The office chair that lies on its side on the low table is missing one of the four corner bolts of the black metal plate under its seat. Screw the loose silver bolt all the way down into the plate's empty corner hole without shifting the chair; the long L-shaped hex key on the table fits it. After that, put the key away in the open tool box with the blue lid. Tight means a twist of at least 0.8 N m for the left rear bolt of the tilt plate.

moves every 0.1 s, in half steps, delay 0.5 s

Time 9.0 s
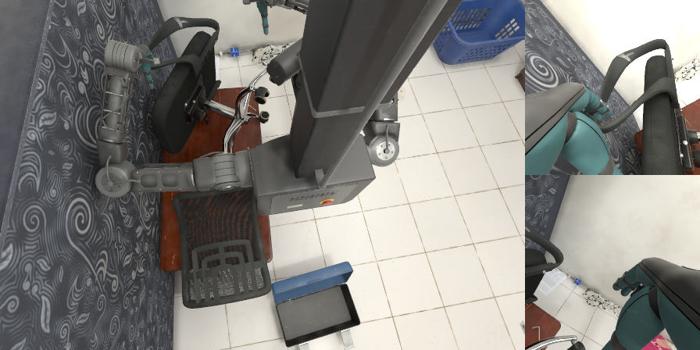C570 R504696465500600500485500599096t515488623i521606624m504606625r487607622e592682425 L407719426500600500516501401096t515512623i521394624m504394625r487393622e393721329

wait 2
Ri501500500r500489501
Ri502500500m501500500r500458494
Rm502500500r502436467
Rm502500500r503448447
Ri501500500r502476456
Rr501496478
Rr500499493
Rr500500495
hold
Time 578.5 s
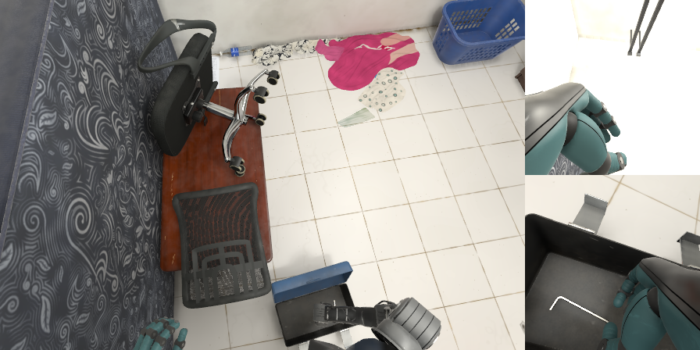C570 R582926224512587548508547412012t518528606i518566608m507544574r490541566e619799224 L459676230547529583537579451022t515472624i521434626m504434625r488434622e444766140

R500456500e497456500 L500458500e502458499
R500456500e500454500 L500456500e500456500
R500458500e497456500 L500458500e502458499
R500456500e497456500 L500458500e500458500
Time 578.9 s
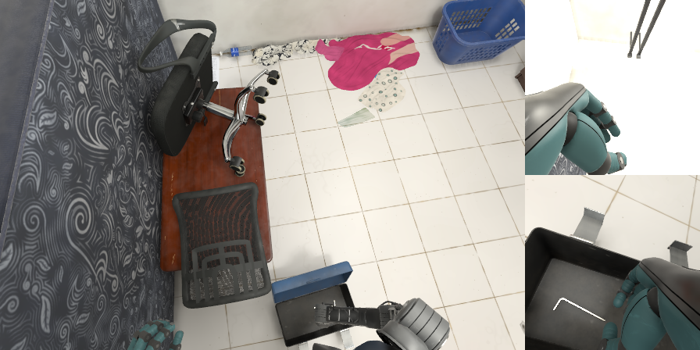C570 R583917224512587548508547412012t518528606i518566608m507544574r490541566e619790224 L459667230547529583537579452022t515472624i521434626m504434625r488434622e444756140

R500456500e497456500 L500456500e502456499
R500454500e500454500 L500452500e498454501
R500456500e498456501 L500456500e500456500
R500456500e500456500 L500456500e500456500
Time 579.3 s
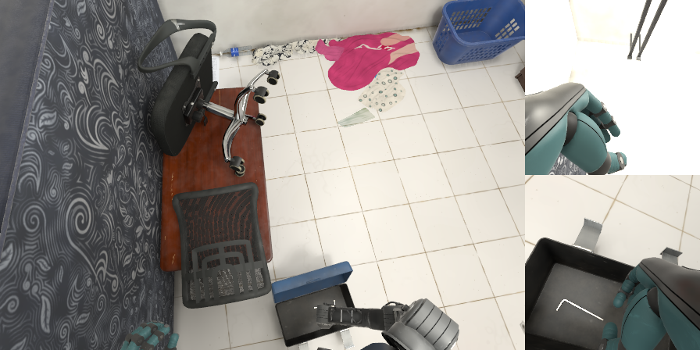C570 R583908224512587548508547412012t518528606i518566608m507544574r490541566e619781224 L459658230547529583537579451022t515472624i521434626m504434625r488434622e444747140

R500456500e500456500 L500456500e500456500
R502456499e500456500 L500454500e500456500
R500456500e500456500 L500456500e500456500
R500458500e497456500 L500460500e502458499
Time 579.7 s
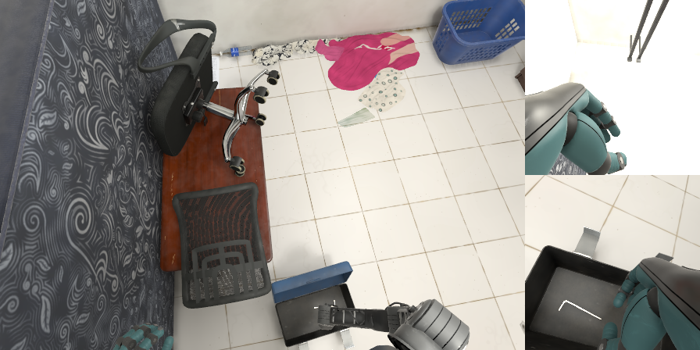C570 R582899223512587548508547412012t518528606i518566608m507544574r490541566e618772224 L459649230547529583537579451022t515472624i521434626m504434625r488434622e444738140

R500464500e489458499 L500466500e506464498
R500476500e484466500 L500476500e507474496
R500486500e490480501 L500486500e504484499
hold
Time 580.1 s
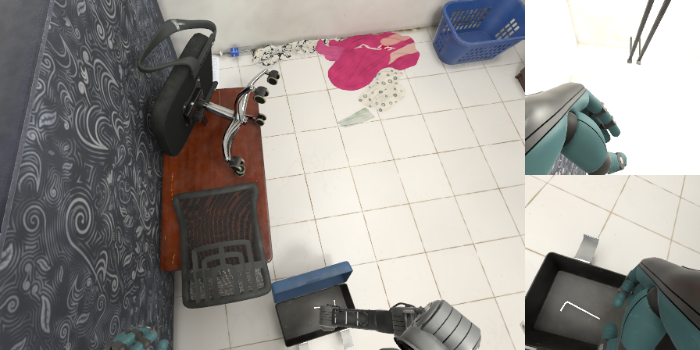C570 R583889223512587548508547412012t518528606i518566608m507544574r490541566e618760224 L459639230547529583537579451022t515472624i521434626m504434625r488434622e444727140

hold
hold
hold
L500498500
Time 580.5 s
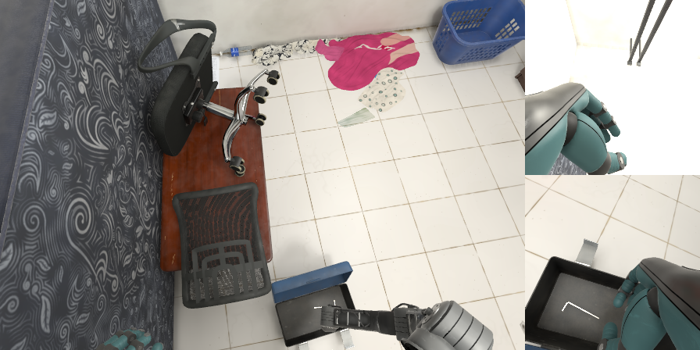C570 R583884224512587548508547412012t518528606i518566608m507544574r490541566e617754224 L459634230547529583537579451022t515472624i521434626m504434625r488434622e445722139

hold
hold
hold
hold
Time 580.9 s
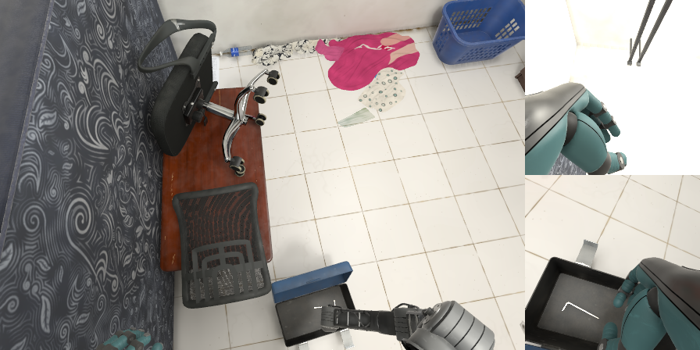C570 R583883223512587548508547412012t518528606i518566608m507544574r490541566e616754224 L459633230547529583537579451022t515472624i521434626m504434625r488434622e445721139

hold
hold
hold
hold
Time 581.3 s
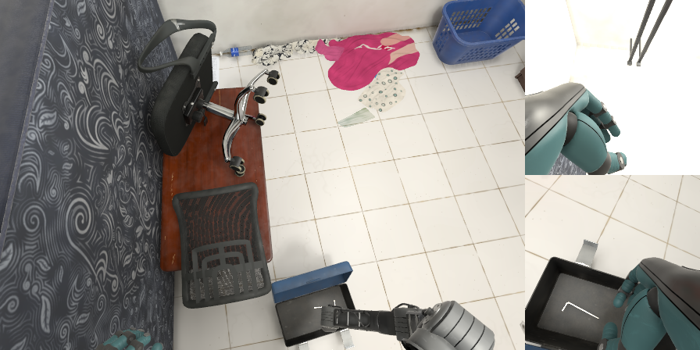C570 R583883223512587548508547412012t518528606i518566608m507544574r490541566e616754224 L459633230547529583537579451022t515472624i521434626m504434625r488434622e445721139

hold
hold
hold
hold
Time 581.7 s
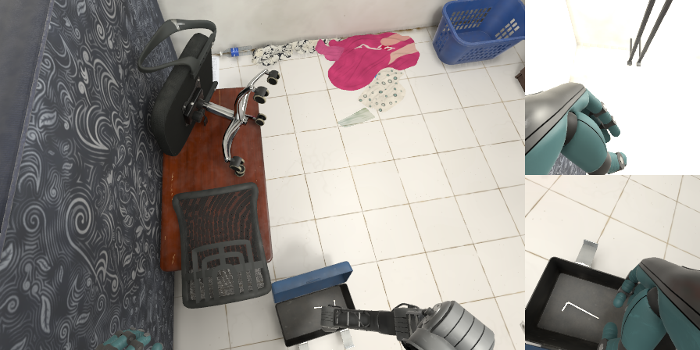C570 R583883223512587548508547412012t518528606i518566608m507544574r490541566e616754224 L459633230547529583537579451022t515472624i521434626m504434625r488434622e445721139

done
